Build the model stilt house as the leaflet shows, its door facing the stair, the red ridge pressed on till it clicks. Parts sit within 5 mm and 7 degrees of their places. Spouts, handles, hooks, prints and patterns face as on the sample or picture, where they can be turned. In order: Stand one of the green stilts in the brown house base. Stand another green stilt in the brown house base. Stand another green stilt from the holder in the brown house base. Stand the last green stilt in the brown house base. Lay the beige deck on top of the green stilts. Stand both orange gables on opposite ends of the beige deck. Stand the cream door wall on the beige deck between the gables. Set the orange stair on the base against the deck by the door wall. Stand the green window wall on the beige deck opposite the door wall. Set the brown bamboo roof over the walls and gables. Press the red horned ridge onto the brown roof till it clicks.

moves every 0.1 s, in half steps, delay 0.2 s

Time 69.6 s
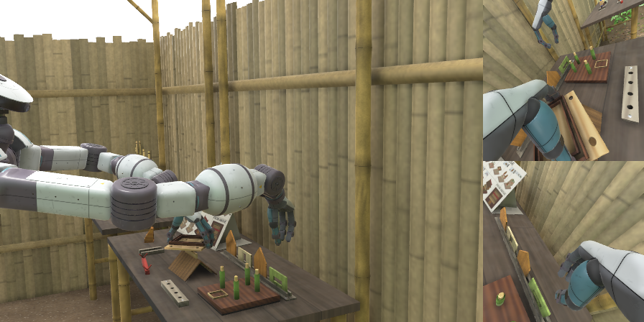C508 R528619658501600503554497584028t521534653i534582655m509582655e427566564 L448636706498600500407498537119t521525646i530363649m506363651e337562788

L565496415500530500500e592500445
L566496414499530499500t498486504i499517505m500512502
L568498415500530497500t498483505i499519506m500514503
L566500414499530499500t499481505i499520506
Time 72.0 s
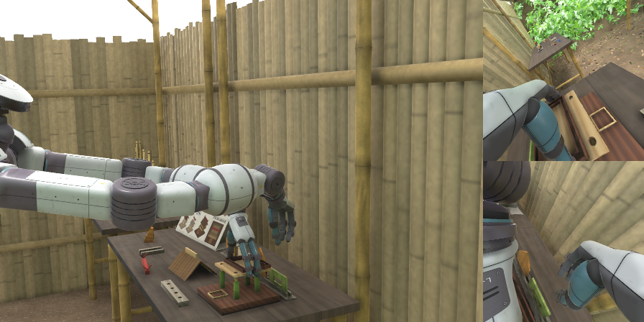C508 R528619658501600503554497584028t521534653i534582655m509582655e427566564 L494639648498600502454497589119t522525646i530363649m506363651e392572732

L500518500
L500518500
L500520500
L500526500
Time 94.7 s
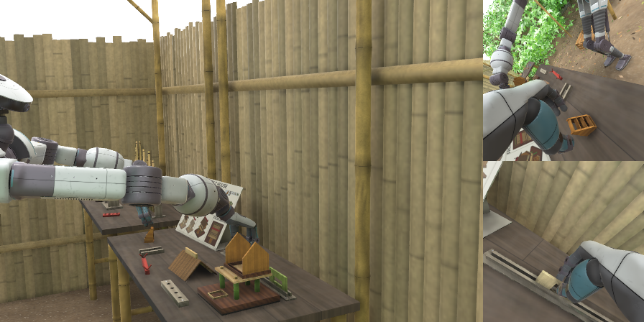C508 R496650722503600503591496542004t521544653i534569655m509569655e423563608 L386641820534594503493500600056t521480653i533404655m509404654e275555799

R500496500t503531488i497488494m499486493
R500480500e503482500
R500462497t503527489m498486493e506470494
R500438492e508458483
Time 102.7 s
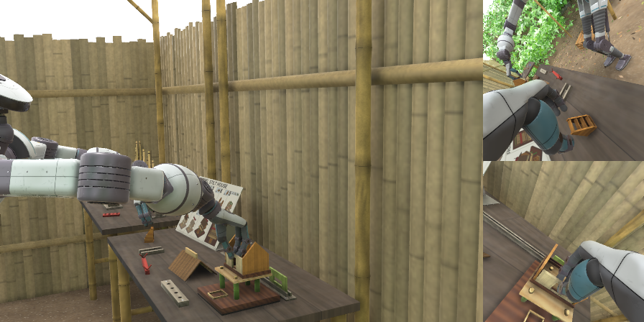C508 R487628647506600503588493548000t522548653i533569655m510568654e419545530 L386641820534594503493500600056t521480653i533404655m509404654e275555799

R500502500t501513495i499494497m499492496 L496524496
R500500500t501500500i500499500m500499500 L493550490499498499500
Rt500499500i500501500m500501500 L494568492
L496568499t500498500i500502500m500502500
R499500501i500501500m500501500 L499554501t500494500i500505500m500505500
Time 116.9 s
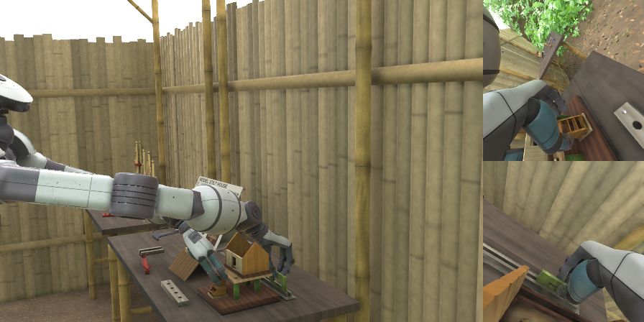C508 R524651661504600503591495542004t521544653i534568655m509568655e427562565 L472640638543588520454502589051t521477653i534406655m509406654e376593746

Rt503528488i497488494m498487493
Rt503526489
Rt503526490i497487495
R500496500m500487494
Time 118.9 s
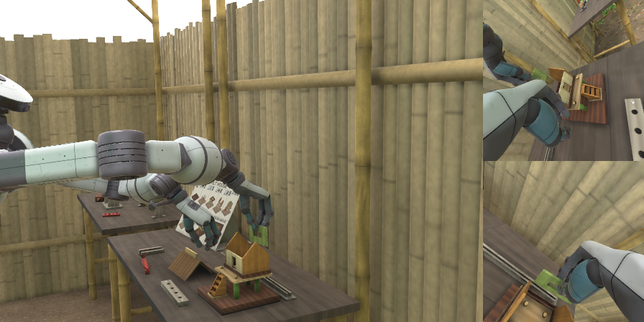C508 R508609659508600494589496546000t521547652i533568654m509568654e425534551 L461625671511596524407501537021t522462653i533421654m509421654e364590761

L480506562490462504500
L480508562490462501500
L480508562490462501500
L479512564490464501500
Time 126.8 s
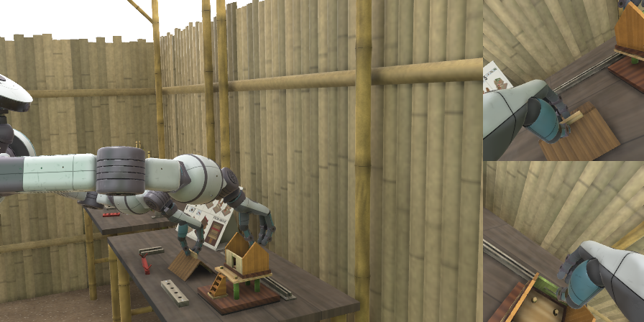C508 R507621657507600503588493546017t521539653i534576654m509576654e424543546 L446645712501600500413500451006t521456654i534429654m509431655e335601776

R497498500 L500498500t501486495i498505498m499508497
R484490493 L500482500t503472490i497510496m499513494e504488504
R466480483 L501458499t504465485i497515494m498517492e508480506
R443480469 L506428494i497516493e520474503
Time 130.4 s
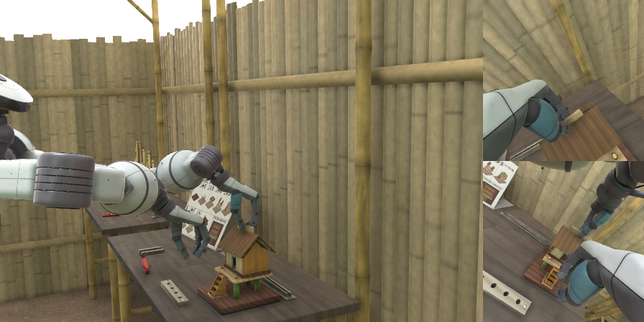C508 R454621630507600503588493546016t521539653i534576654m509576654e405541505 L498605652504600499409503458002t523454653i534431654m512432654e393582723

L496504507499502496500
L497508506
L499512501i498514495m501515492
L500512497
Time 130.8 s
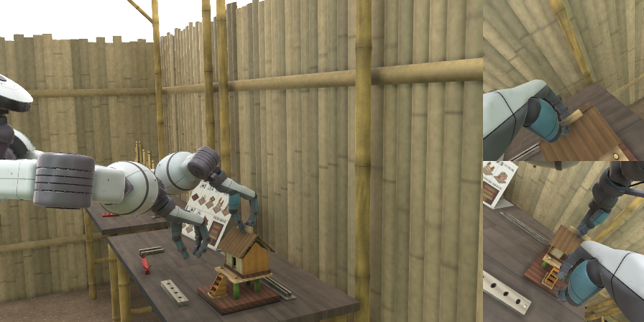C508 R454621630507600503588493546016t521539653i534576654m509576654e405541505 L498606653507600498408506460001t522453653i534430654m505433654e391584725

L501508496
L504504493
L506502489
L506502489501500501500
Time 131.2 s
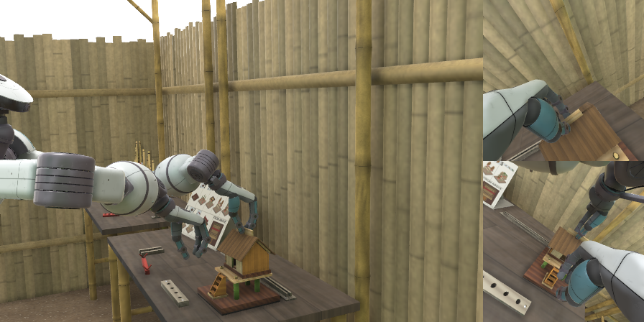C508 R454621630507600503588493546016t521539653i534576654m509576654e405541505 L498608653507600498408506460001t522453653i535430655m505433654e391585725

L504504493504500501500
L503504494507500504500
L501506496508500506500
L501508499506500503500t501468486m502516491
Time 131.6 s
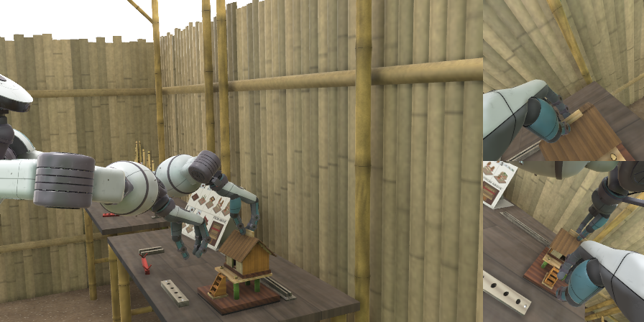C508 R454621630507600503588493546016t521539653i534576654m509576654e405541505 L499609651506600500408506460001t522454653i535431654m505433654e393584722

L499508501504500501500
L499510504
L499512501
hold
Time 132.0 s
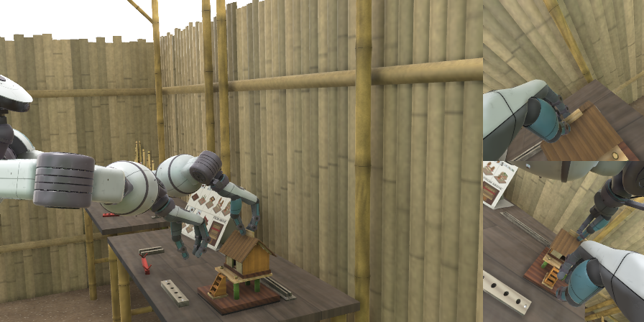C508 R454621630507600503588493546016t521539653i534576654m509576654e405541505 L499609651505600503408505461002t523453653i535430655m509432654e394583721

hold
L500510500t500469486m498518490
hold
hold
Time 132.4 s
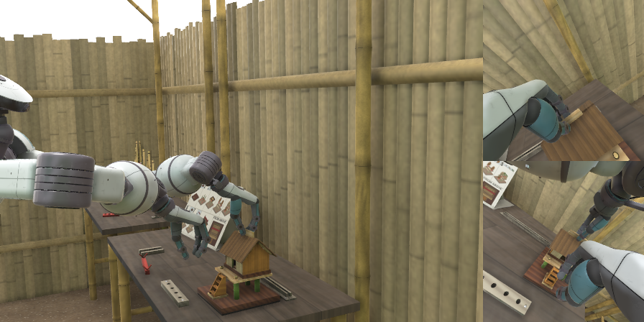C508 R454621630507600503588493546016t521539653i534576654m509576654e405541505 L499609651505600503408506461002t523453653i535431655m511432654e393583721

R510500482 L499502499
R520500463 L500492497503502503500
R530500445 L501488493507502504500
R532500433 L504488490510500504500e513476482
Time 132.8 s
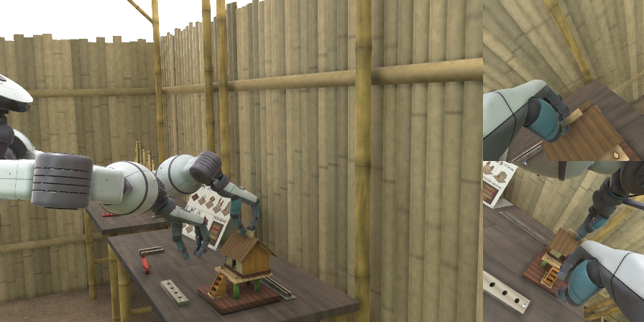C508 R456621626507600503588493546016t521539653i534576654m509576654e403542502 L499609651504600504408505461002t523454653i535431655m512432654e394583721

R532500431 L504490490511500506500e516474476
R531500438 L504490490511500506500e514476477
R524500456 L503492492508500506500
R516500470 L504494496508500506500
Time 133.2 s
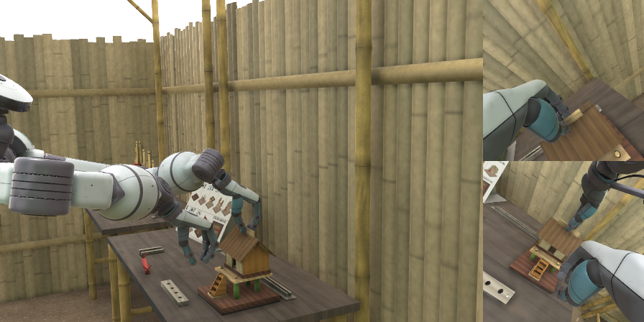C508 R462621613507600503588493546016t521539653i534576654m509576654e395542494 L499606649500599511408505462002t522454653i535431655m512432654e397578716

R510498484
L503498497
L500498500501500499500i496513494m495519489
R500500500 L500498500
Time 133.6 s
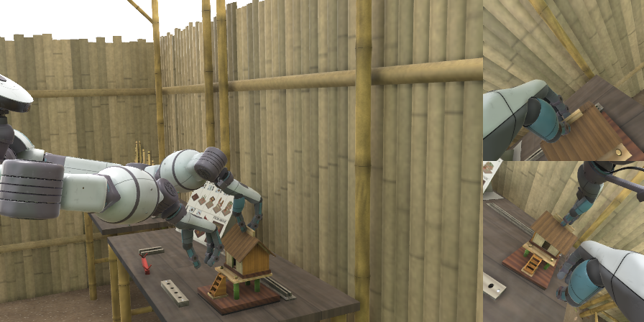C508 R465621608507600503588493546016t521539653i534576654m509576654e393542491 L500606649498599515408504462002t522454653i535431655m512432654e398576713

hold
Lt503469487i497514494m501517491
hold
hold
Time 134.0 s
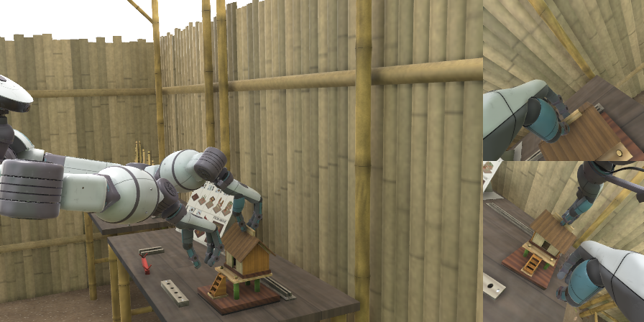C508 R465621608507600503588493546016t521539653i534576654m509576654e393542491 L500605649498599516408504462002t521453653i534430654m507432654e398576713

L501500499499500501500m497518490
L501502499497500500500
L503502497
L503502497499498499500m494519489
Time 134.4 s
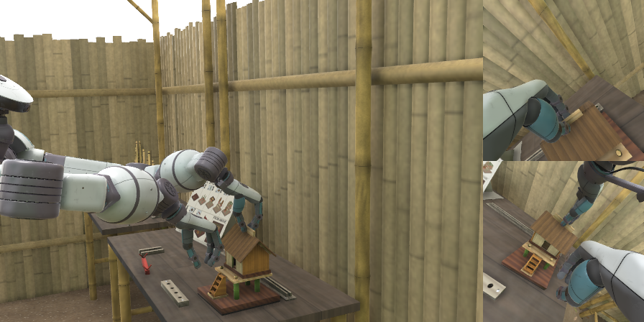C508 R465621608507600503588493546016t521539653i534576654m509576654e393542491 L500606649498599515408504462002t523454653i535431654m513433654e398576713

L501504499
L500508500497500500500
L500510500
L499508501
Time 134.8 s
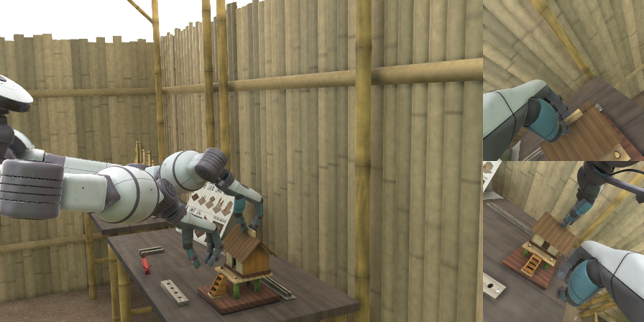C508 R465621608507600503588493546016t521539653i534576654m509576654e393543491 L500607648498599513408504461002t523454653i535431654m512433654e398577713

L497506506
L496502510
L494500511
L493500510
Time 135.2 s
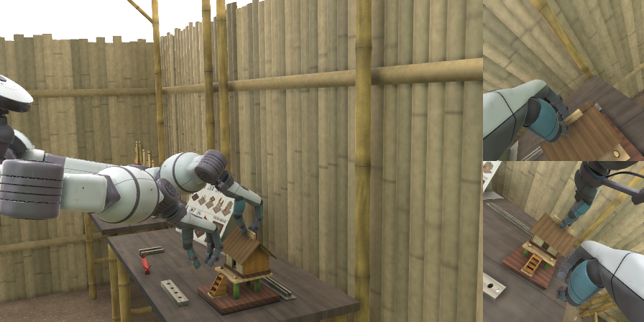C508 R465621608507600503588493546016t521539653i534576654m509576654e393543491 L500608649498599513408503461002t523454653i535431654m512433654e397578714

L496502507499500499500
L497504506494500497500
L499504504493500496500
L497504506493500496500
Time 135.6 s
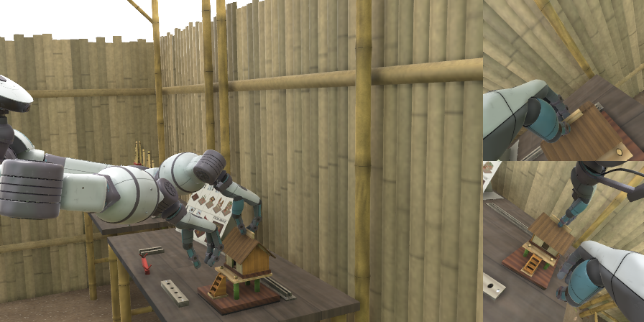C508 R465621608507600503588493546016t521539653i534576654m509576654e393543491 L499608651499599511408504461002t523454653i535431654m512433654e396579717

L497504503492500497500
L499504501492500497500
L501504499t502468486i497512495m494520488
L501504499499500499500
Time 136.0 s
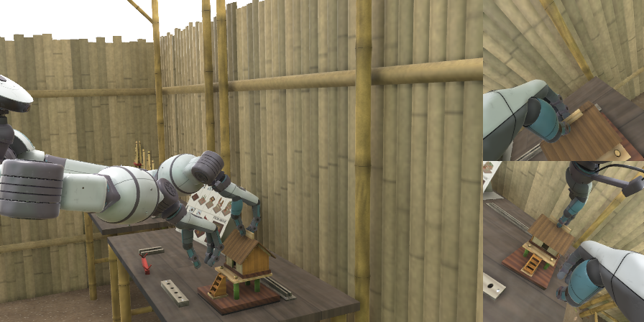C508 R465621608507600503588493546016t521539653i534576654m509576654e393543491 L499609651502600505408504461002t523454653i535431654m512433654e394582720

L500504497
L501504499
Lm496519489
L500504500
hold
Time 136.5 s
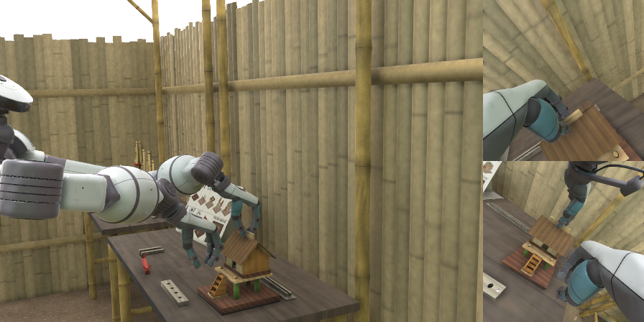C508 R465621608507600503588493546016t521539653i534576654m509576654e393542491 L499610651503600505408504461002t522454653i534431654m511433654e394583720

hold
L500500500
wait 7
R487506521t500498500i500502500m500502500 L500502500t502477492i498509497m498514493
R473510547500502503500t500495500i500506500m500505500 Lt500493498i499503499m499504498
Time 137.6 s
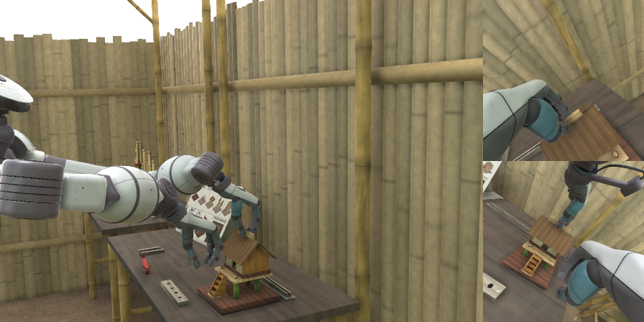C508 R465621608507600503588493546016t521539653i534576654m509576654e393543491 L499610651503600505408504461002t522454653i534431654m510432654e394583720

R459516572499504501500t500493500i500508500m500508500e544504547 L500504500t500501500i500499500m499500500
R451518586499504501500m500506500e552504561 Lm500499500
R446518596499504501500e558504569 Lt500501500i500499500
R445516598500504503500e559508582 L500496500m500499500
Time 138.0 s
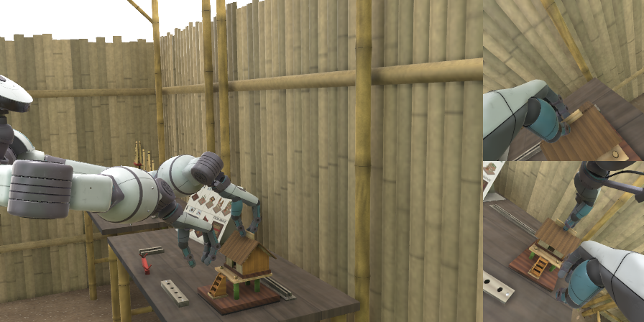C508 R458623619506600503589494544028t521534653i534582654m509582654e401544500 L499610651503600505408504461005t522455653i534429654m510431655e394583720

R442520598500504503500e558512583 L500478500t500502499i500497499m500497499
R445518598499504501500e557514590 L501448501t500506499i500493499m500491499
R444520596499504501500e554520596 L507422504t500507500i500493501m499493500
R442520598499504501500e551518602 L517404508t500504500i500496501
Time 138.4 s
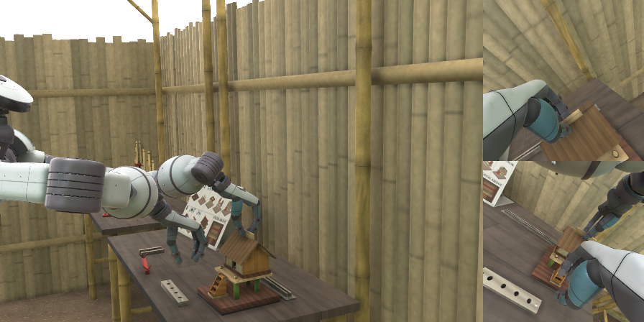C508 R447627639504600502591495542031t521533653i534584654m509584655e413546517 L499607651503600505408504461009t522457653i534427654m510429654e395580720

R444520599501504501500e545518607 L525398511t500501501i499500501
R445518598501504501500e540518613 L531398514t500499500
R445518598499504501500e535520615 L535396518
R444520596499504501500e530524617 L535400518t500499500
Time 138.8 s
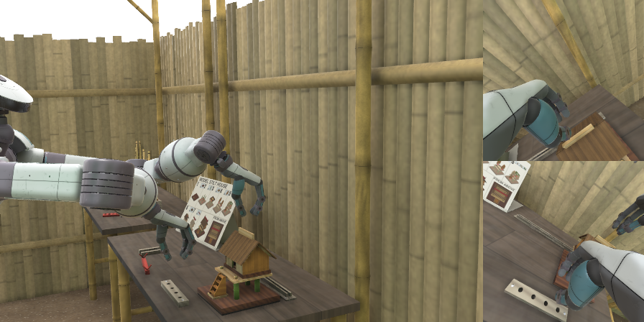C508 R435631660503600502592497539031t521532653i534584654m509584655e423550540 L503587653502600505408504461020t522462653i534422655m509422654e399568717

R444520596500504503500e521526617 L538398518
R444520596500504503500e516526617 L538398518
R445518598500504500500e510526617 L538396518
R444520596500504500500e503528619 L535402518
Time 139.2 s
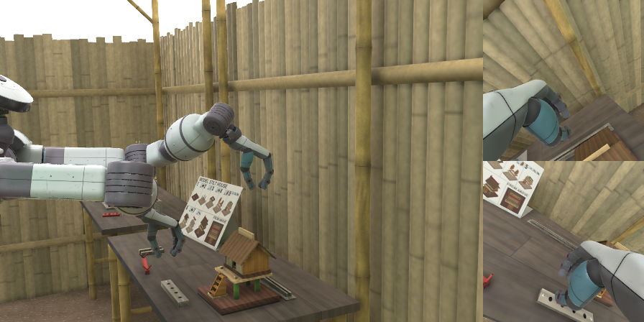C508 R423635680501600501593499536031t521532653i534584654m509584655e428555565 L511566657502600505408504461018t522461653i533423655m509422654e402552711

R444518596501504501500e496526617 L537404520
R444520596500504503500e489528616 L534412517
R445522595500504503500e483530613 L525434511500500497500
R446524593500504500500e477530610 L517454508
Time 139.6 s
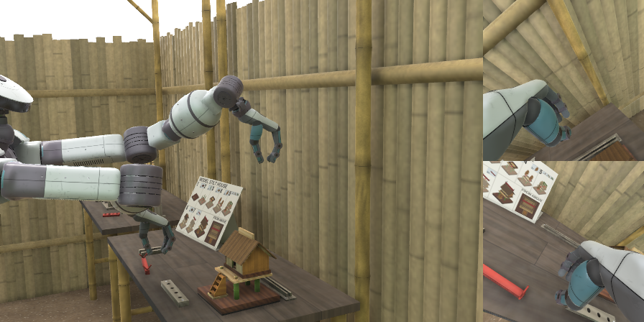C508 R411640701500600500594500533031t521532653i534584654m509584655e427561590 L519545661502600505408503461018t522461653i533423655m509422654e403537702

R448532589500504500500e473534603 L510480504
R453532581501504501500e469552585
R465534558e470574552
R480528534e476576524
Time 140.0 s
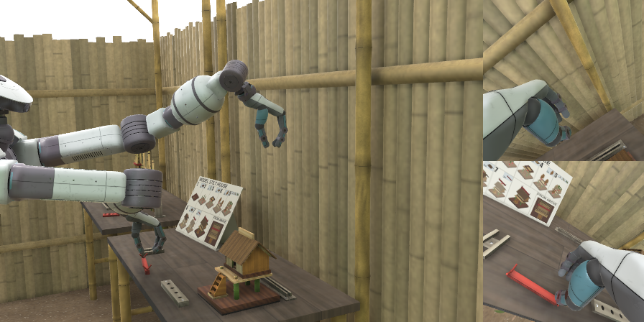C508 R400645720499600500595501530031t521532653i534584654m509584655e422569611 L522536662502600504408504461018t522461653i533423655m509422654e403531699

R492516514e486546509
hold
hold
R500502497500500500500
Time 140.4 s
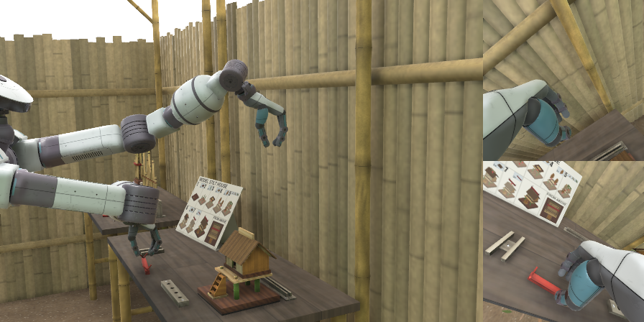C508 R396650727498600500596502529031t521532653i534584654m509584655e418579615 L522537662503600505408504461018t522461653i533423655m509422654e403531699

R500502500
hold
R501510501e496518499
R503528500501502499500e489546492
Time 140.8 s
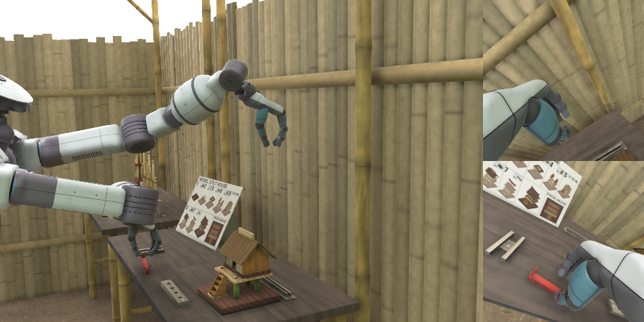C508 R396650727498600500596502529031t521532653i534584654m509584655e418579615 L522537662503600505408505461018t522461653i533423655m509422654e403532699

R504542499e483568489
R503546500e479574487
R500542500t501505500i500497500m500496500e480562489
R500530500t501507500i500496500m500495500e487534493
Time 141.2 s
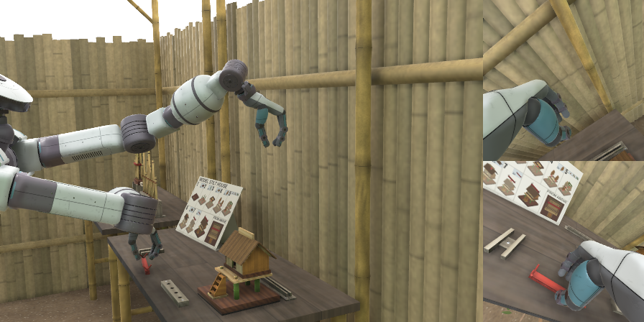C508 R397656727498600500596501528031t521532653i534584654m509584655e415591613 L522537662503600505408505461018t522461653i533423655m509422654e403532699

R500516500i500496500m500495500e494514497
R500506500t500505500i500496500m500495500
Rt500505500i500496500m500495500
Ri500495500m500495500
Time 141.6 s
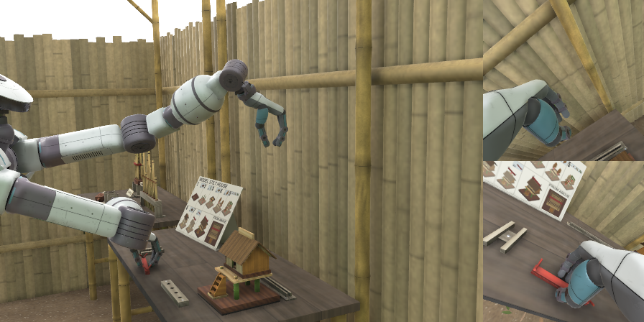C508 R397662727499600501596501528020t522539653i534580654m509579655e413596612 L522537662503600505408505461018t522461653i533423655m509422654e403532699

Rt500502500i500495500m500498500
Rt500500499i500495500m500500499
Rt500508497i499498499m500496498
Rt502522493i498493497m499490496
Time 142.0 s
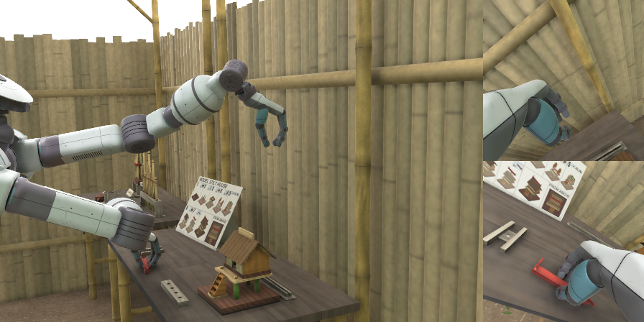C508 R397662727499600501596501528014t522541654i534576655m509576655e413596612 L522537662503600505408504461018t522461653i533423655m509422654e403532699

Rt504533487i498487494m499485493
R501492499t504534486i498484494m499484493
R506476494m499483492
R521458484500498500500
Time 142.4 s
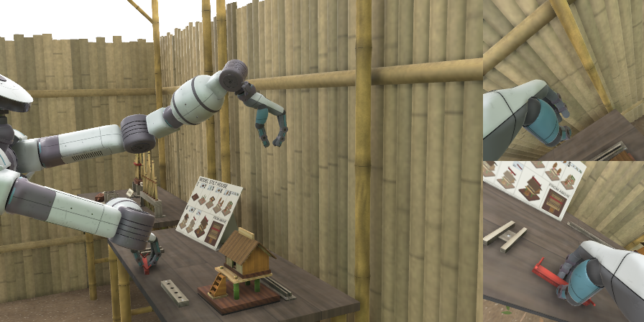C508 R397662727499600501596501528011t522544653i534575654m509575654e414595612 L522537662503600505408504461018t522461653i533423655m509422654e403532699

R545448469e527462459
R565444455500496500500e534454441
R572442448e534456429
R576442443499496501500e530458425
